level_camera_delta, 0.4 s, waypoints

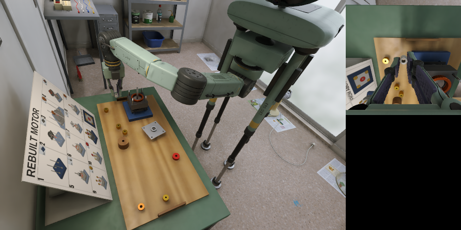R -198 547 681, 0 100 0, 91 0 42, 16. Base. Camera 646, 10 69 71, 99 -14 0

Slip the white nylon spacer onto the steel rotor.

R564414487500500500494 B500500500
